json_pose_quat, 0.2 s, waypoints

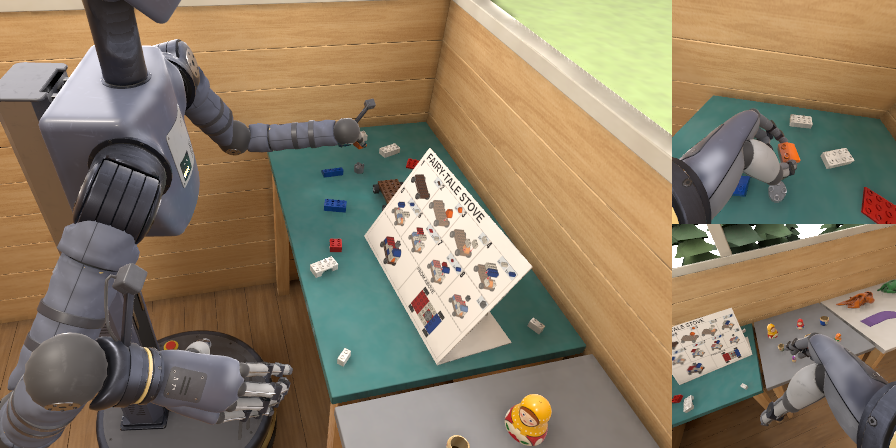R 259 -441 1142, 30 64 -71, 90 -43 0, 96, tips 15 -12 123, 21 106 124, 4 106 125, -13 107 122, -28 104 102. L 539 517 865, 56 36 -75, 54 -84 0, 15, tips 15 -26 124, 15 -67 125, 7 -45 63, -10 -42 56, -22 -41 51. Base. Camera 324 -821 1723, 9 74 -67, 100 -7 5
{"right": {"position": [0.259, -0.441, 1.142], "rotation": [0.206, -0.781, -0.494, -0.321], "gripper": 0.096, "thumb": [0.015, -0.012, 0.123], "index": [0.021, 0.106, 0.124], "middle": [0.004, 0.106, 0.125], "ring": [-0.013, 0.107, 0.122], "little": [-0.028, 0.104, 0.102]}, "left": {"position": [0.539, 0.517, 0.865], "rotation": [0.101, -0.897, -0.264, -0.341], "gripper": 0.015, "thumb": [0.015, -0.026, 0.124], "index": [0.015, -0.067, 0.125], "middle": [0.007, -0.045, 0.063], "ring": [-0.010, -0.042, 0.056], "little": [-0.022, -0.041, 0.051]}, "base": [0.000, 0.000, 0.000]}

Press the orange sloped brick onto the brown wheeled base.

{"left": {"position": [0.548, 0.494, 0.872], "rotation": [0.070, -0.916, -0.184, -0.349], "gripper": 0.000, "thumb": [0.016, -0.041, 0.120], "index": [0.017, -0.052, 0.121], "little": [-0.021, -0.040, 0.052]}}
